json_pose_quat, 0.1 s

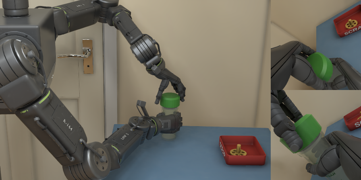R 494 243 897, 17 97 -16, 98 -17 1, 24, tips 13 16 103, 18 56 104, 4 51 105, -10 58 101, -21 68 91. L 487 214 963, -2 -1 -100, -94 -33 3, 81, tips 13 9 104, 17 -85 105, 3 -87 106, -11 -87 102, -23 -85 87. Base. Camera 287 -1091 1466, 6 94 -34, 100 -6 1
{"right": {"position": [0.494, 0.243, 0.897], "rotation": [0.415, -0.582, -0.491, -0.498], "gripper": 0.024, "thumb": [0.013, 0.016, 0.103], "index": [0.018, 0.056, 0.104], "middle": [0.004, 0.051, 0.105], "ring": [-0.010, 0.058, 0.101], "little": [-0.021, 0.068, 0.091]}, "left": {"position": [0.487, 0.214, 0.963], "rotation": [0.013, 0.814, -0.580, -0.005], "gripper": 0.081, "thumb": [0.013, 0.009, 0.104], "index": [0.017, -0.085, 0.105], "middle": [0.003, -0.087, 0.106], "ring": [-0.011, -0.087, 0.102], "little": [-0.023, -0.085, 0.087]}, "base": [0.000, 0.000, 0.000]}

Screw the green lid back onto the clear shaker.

{"right": {"position": [0.494, 0.242, 0.893], "rotation": [0.416, -0.582, -0.490, -0.498], "gripper": 0.009, "thumb": [0.012, 0.041, 0.097], "index": [0.017, 0.040, 0.100], "middle": [0.003, 0.046, 0.102], "ring": [-0.011, 0.054, 0.099], "little": [-0.023, 0.065, 0.092]}, "left": {"position": [0.490, 0.211, 0.963], "rotation": [0.010, 0.916, -0.402, -0.003], "thumb": [0.013, 0.008, 0.104], "index": [0.016, -0.088, 0.104], "little": [-0.023, -0.086, 0.087]}}
